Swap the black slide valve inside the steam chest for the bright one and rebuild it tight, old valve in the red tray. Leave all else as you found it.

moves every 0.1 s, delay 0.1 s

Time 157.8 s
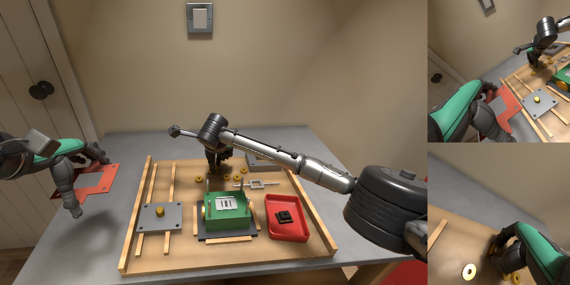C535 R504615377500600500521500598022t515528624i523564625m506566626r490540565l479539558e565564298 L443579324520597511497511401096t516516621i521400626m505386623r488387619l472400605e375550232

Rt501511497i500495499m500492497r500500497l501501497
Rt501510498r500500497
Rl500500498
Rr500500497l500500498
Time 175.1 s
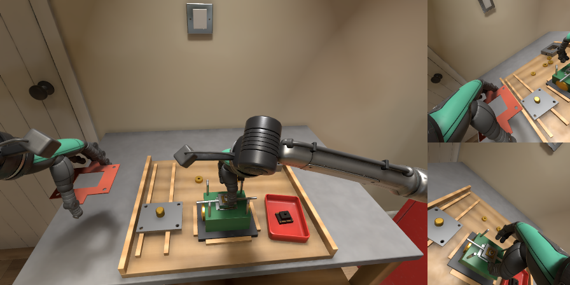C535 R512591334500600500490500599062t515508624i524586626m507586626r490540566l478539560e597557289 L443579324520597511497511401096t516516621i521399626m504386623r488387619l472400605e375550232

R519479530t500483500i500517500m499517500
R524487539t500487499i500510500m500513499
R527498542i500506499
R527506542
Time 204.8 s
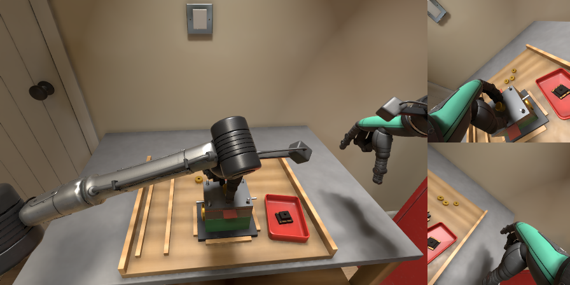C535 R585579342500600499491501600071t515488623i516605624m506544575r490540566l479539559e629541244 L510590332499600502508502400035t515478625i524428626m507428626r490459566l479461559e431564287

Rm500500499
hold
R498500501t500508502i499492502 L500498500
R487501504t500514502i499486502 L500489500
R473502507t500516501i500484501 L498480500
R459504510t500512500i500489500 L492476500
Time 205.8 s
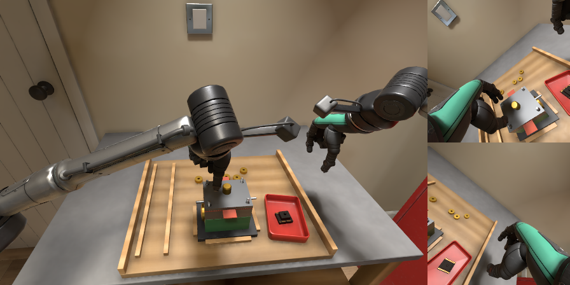C535 R558581349499600499491501600031t515515625i515578626m506544574r490540566l479539559e620549265 L498580331499600501508502400035t515478625i524428626m507428626r490459566l479461559e421560286

R445504514t500503500i500494500 L446497497
R446505513t500502500 L446497497499499500500
R446504513t500499500i500498500 L447496497
R446504513501500500500t501508498i501491498m500500499r500500499l500500499 L447496497
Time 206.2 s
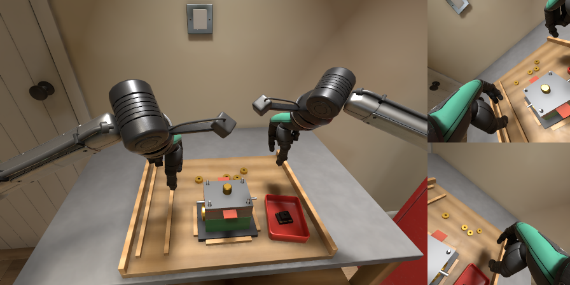C535 R536583355500600499491501600024t515519625i515573626m506544574r490540566l479539559e606553282 L476579330499600501509501400035t515478625i524428626m507428626r490459566l479461559e403561275

R446506513t500502500i500499500m500500501r500500501l501500500 L447496497499500500500
R446509513t500501500m500500501e458503528 L448496497499499499500
R447512513l500500501e457502524 L451497497e468490465
R450518512e457505519 L461498498
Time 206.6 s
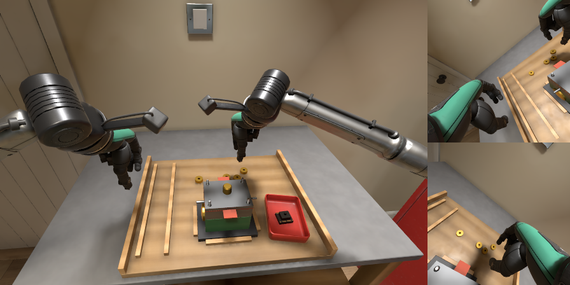C535 R513587360500600499491501600020t515522624i515571626m506544575r490540566l479539560e589555294 L455577329500600500510500400035t515478625i524428626m507428626r490459566l479461559e389558261

R454525511e459508514 L473498499
R461535510 L486499499
R469542508
R478539506
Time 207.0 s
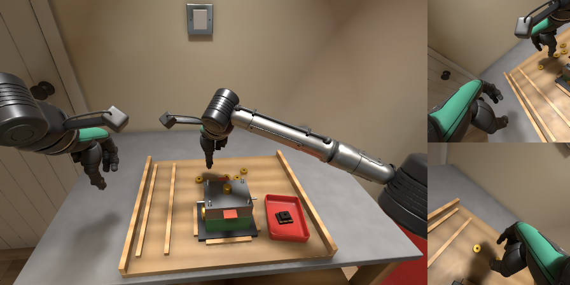C535 R496600365500600499491501600021t515522624i515572626m506544575r490540566l478539560e573560298 L447577328500600500510500400035t515478625i524428626m507428626r490459566l479461559e384557255

R485530504
R493516502
R498506500
hold
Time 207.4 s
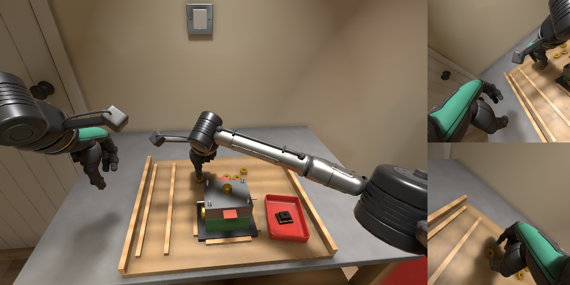C535 R492609366500600500491500600021t515522624i515572626m506544575r490540566l478539560e569563298 L447577328500600500510500400035t515478625i524428626m507428626r490459566l479461559e384557255

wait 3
L500500500
hold
hold
R500506500 L500500500
R500512500
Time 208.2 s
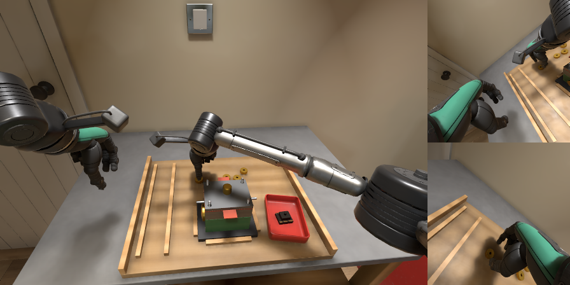C535 R492609366500600500491500600021t515522624i515572626m506544575r490540566l478539560e569564298 L447577329500600500510500400035t515478625i524428626m507428626r490459566l479461559e384557255

R500516500
R500515500
R500512500
R500508500
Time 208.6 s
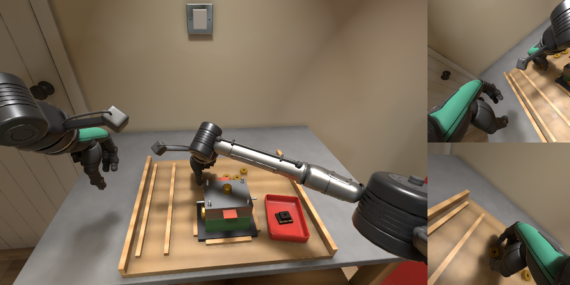C535 R492615366500600500490500600021t515522624i515572626m506544575r490540566l478539560e568566297 L447577329500600500510500400035t515478625i524428626m507428626r490459566l479461559e384557255

R500504500
hold
hold
Rt500506500i500494500
Rt500511500i501488500
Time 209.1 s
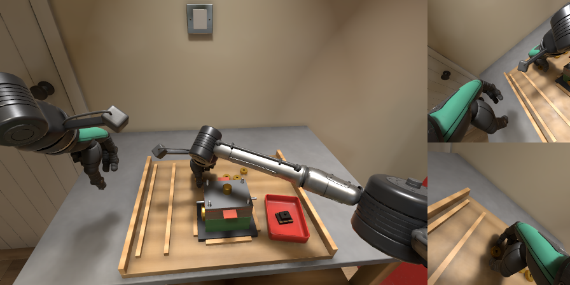C535 R492617366500600500491500600019t515523624i515571626m506544575r490540566l478539560e568567297 L447577329500600500510500400035t515478625i524428626m507428626r490459566l479461559e384557255

Rt500507500i500493500
Rt500505499i500494498m500500499r500500499l500500499
Rt500508498i501491497m500500497r500500497l501500497
Rt501511497i502489496
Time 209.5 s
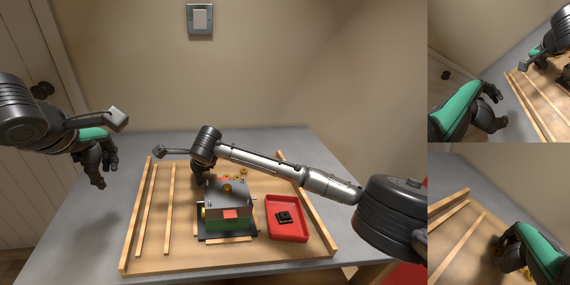C535 R492617366500600500491500600009t515529624i515563625m506544574r490540565l479539559e568567297 L447577329500600500510500400035t515478625i524428626m507428626r490459566l479461559e384557255

Rm500500497r500500497l501501497
Rt501511497i501490497m500500497r500500497l501500497
Rm500500497l500500498
Rm500500497r499500497l500500498
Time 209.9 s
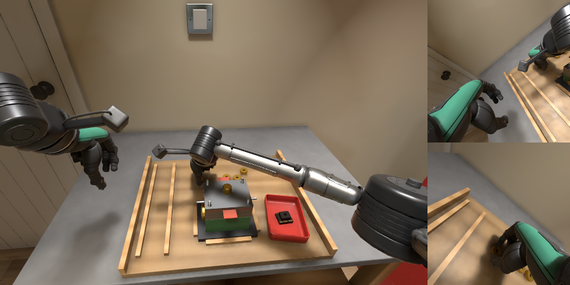C535 R492617366500600500491500600008t515530624i515562625m507544570r491540561l479539555e568567297 L447577329500600500510500400035t515478625i524428626m507428626r490459566l479461559e384557255

Rm500500497r499500497l500500498
R501494499
R503485497m500500497r500501497l500501498e506491502
R508474493
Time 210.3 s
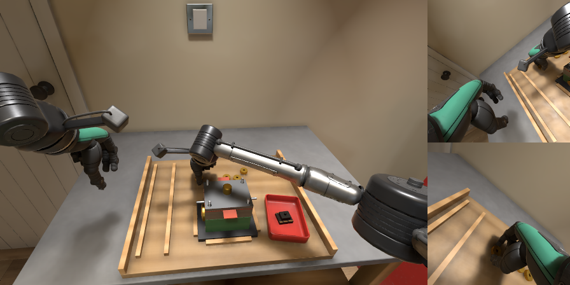C535 R493614365500600500491500600008t515530624i515562625m507544566r490540558l479540553e569565297 L447577329500600500510500400035t515478625i524428626m507428626r490459566l479461559e384557255

R515467487m500500497
R521464482r500501499l500501499
R524462480
R526462478m500501499r500501499
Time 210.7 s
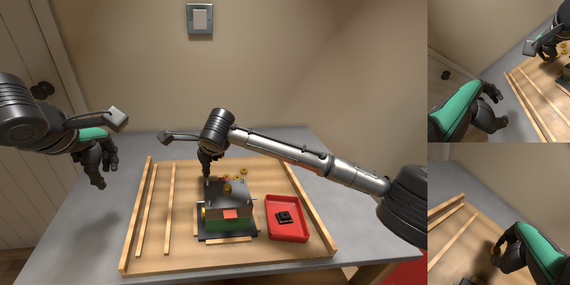C535 R500600359499600501491499600008t515530624i515562625m507544564r490542557l478541551e579561296 L447577329500600500510500400035t515478625i524428626m507428626r490459566l479461559e384557255

R528465476
R530471473e533487489
R533479471
R532487472
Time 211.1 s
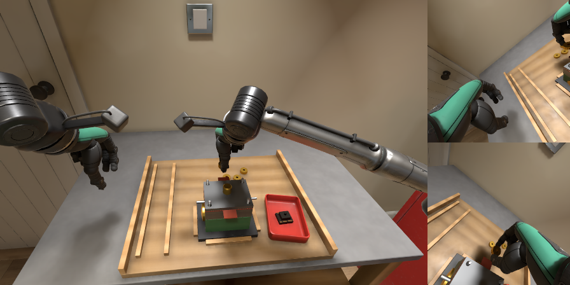C535 R512588348500600501491499600008t515530624i515562625m507545563r490542556l478541551e593556291 L447577328500600500510500400035t515478625i524428626m507428626r490459566l479461559e384557255

R527493477
R518498484
hold
hold
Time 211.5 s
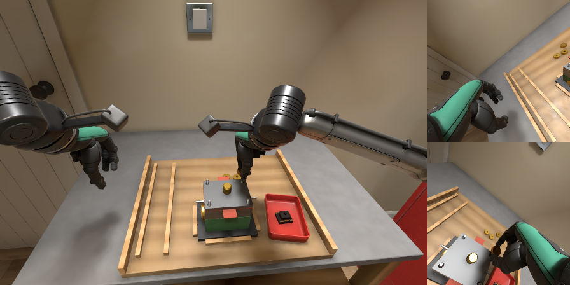C535 R520586341500600500491500600008t515530624i515562625m507545563r490542556l478541551e600555286 L447577329500600500510500400035t515478625i524428626m507428626r490459566l479461559e384557255

hold
R500499500
hold
R500501499
R500504499
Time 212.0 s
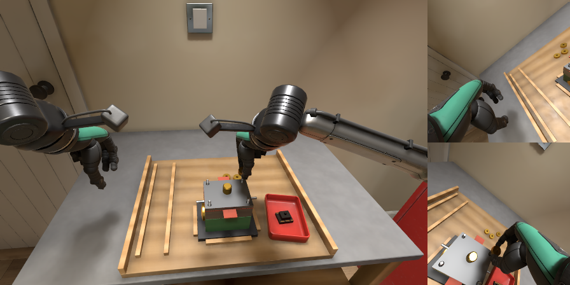C535 R520586341500600500491500600008t515530624i515562625m507545563r490542556l478541551e601556286 L447577328500600500510500400035t515478625i524428626m507428626r490459566l479461559e384557255

R500506499
R500505499
R500505499
R500505499
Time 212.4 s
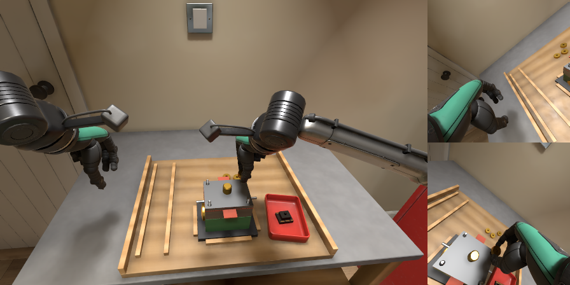C535 R520588341500600500491500600008t515530624i515562625m507545563r490542556l478541551e601556285 L447577328500600500510500400035t515478625i524428626m507428626r490459566l479461559e384557255

R500504500
R500504500
R500503500
R500502500
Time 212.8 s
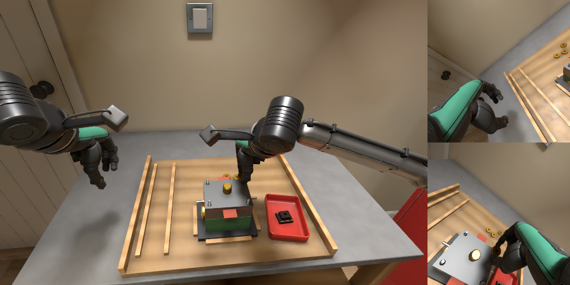C535 R520590341500600500491500600008t515530624i515562625m507545563r490542556l478541551e601557285 L447577328500600500510500400035t515478625i524428626m507428626r490459566l479461559e384557255

R500501500t500511497r500501499
hold
hold
Rt500510498i501491498
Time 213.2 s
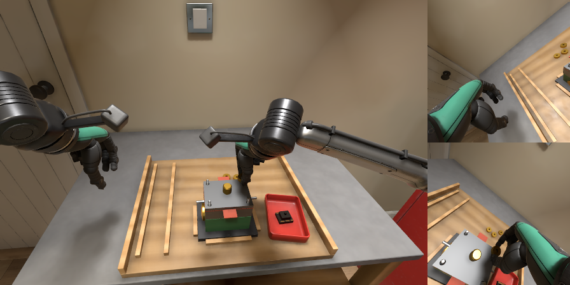C535 R520591341500600500491500600008t515530624i515563625m507545563r490543556l478541551e601557285 L447577328500600500510500400035t515478625i524428626m507428626r490459566l479461559e384557255

Rt500504499i501496499
Rt500499500i500500499
Ri500501500
Rt500498500i500501500
Rt500498500i500502500
hold
Rm500499502r500499502l500499501
Ri500502500m500499505l500499504
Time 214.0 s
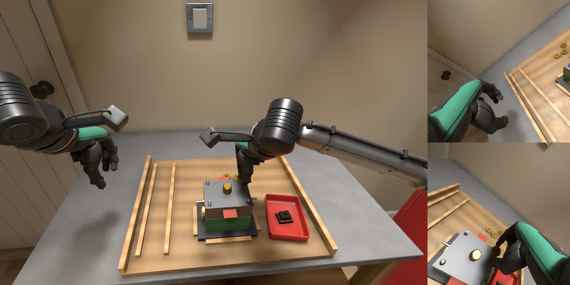C535 R520591341500600500491500600013t515527624i515566625m507545563r490543556l478541551e601557285 L447577328500600500510500400035t515478625i524428626m507428626r490459566l479461559e384557255

R501501500m500498507r500499505l500499503
R501502499m500498505r500499503l501499506
R501502497m500498504r500499506
R501501495m500500502l501499504
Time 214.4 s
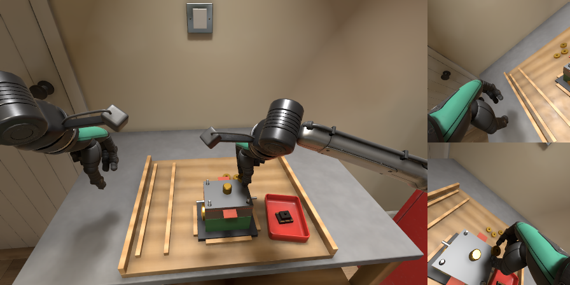C535 R520591341500600500491500600013t515527624i515568625m507543569r490541560l478540555e601557285 L447577328500600500510500400035t515478625i524428626m507428626r490459566l479461559e384557255

R507500490m500500502r500499505
R516499485500501500500r500500502
R515500499i500497500m499501502
R507500524t500499500i500494499m499502502e496496504
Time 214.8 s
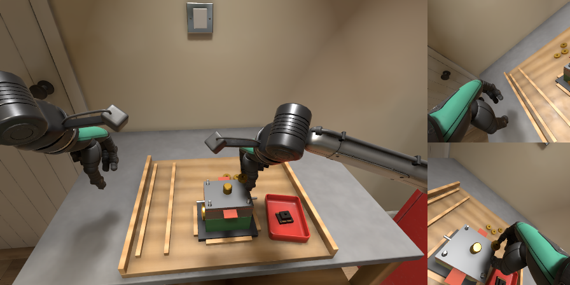C535 R525591337500600500491500600015t515527624i515572626m507542572r490540565l479539559e606557281 L447577328500600500510500400035t515478625i524428626m507428626r490459566l479461559e384557255

R494499526i500497500m500501501
R483499507i500499500m500501501r500500501
R477500499
R475499506t503501500
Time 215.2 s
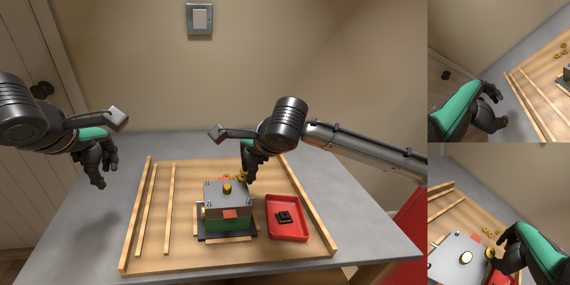C535 R521592343500600499491501600017t511524624i515568625m506543574r490540566l479539559e600557286 L447577328500600500510500400035t515478625i524428626m507428626r490459566l479461559e384557255

R482499497t506505500
R492499476t507511499
R506500475t503507499
R517499493t500501500
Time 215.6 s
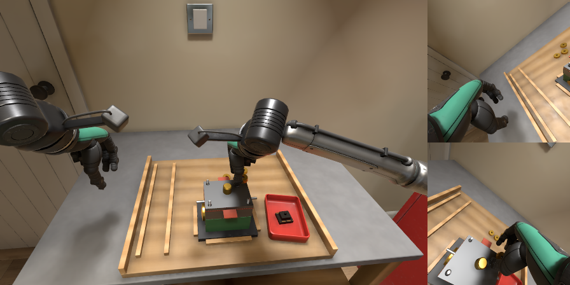C535 R516592338500600500491500600014t516526624i515568625m506544574r491540566l479539559e599558286 L447577328500600500510500400035t515478625i524428626m507428626r490459566l479461559e385557255

R523499500t498499500
R525500493
R518501502e513494490
R507500524i500493499
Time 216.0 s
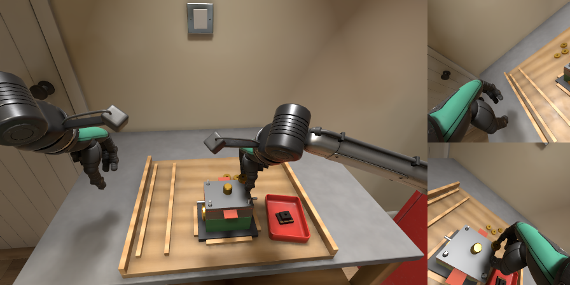C535 R524591337500600500491500600017t515526624i515573626m506544574r491540566l479539559e606557281 L447577328500600500510500400035t515478625i524428626m507428626r490459566l479461559e384557255

R494499525
R483501506i500499500
R478500499
R476499507
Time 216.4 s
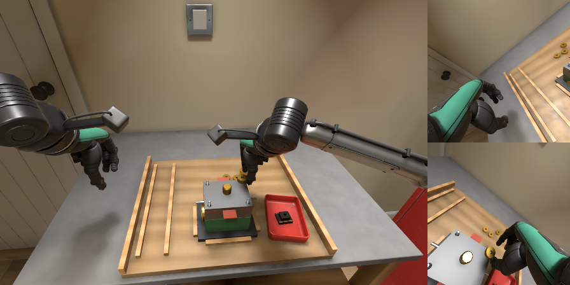C535 R521592343500600499491501600016t511524624i515567625m506544574r491540566l479539559e600558286 L447577329500600500510500400035t515478625i524428626m507428626r490459566l479461559e384557255

R481499497t506505500
R491499476t506511500
R506500475t503507499
R518499494t500501500
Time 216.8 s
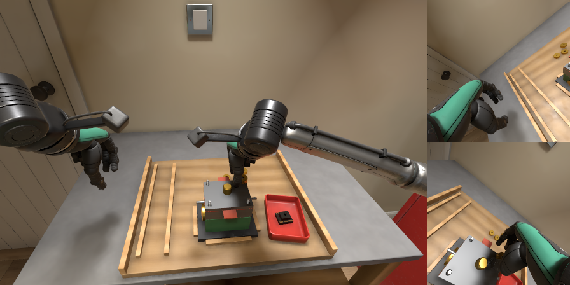C535 R516592338500600500491500600014t516526625i515568625m506544574r491540566l479539559e599559286 L447577329500600500510500400035t515478625i524428626m507428626r490459566l479461559e385557255

R523499500t499499500
R525500493i499499500e521493484
R518501502t499499500
R507500524i500493499
